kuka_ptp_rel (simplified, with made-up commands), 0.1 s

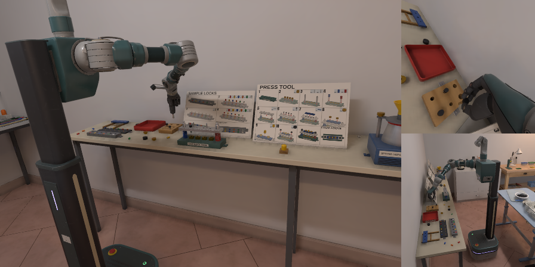R joints 88 34 -113 85 -116 34 -138, 638 -66 127, 0 0 -100, 88 47 0, 7, tips 15 34 124, 25 56 126, 6 58 125, -10 41 57, -22 41 51. Torso joints 775. Base. Camera -623 -863 457, 85 42 -31, 41 -91 -8

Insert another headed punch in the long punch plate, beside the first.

PTP_REL {A1 1.14, A2 4.22, A3 0.21, A4 4.83, A5 -2.60, A6 2.28, A7 3.45}
GRIP(0.0)
